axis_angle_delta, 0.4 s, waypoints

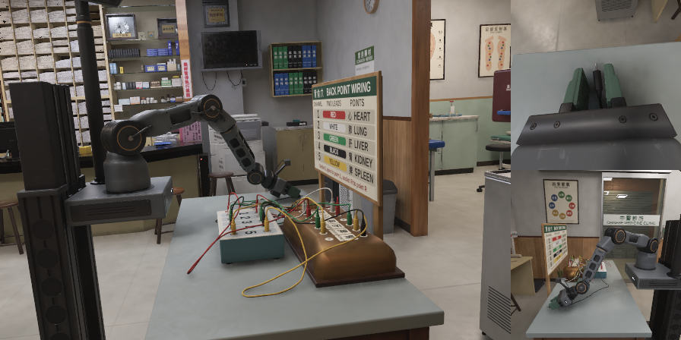R 663 273 23, 86 8 -51, 10 -99 1, 24. Base. Camera 323 -1284 390, 11 98 -16, 99 -12 -6

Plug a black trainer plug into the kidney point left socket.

position: 0.0 0.0 -0.3; rotation: 0.46 0.89 0.02 0.4; gripper: 0.0
base: 0.0 0.0 0.1
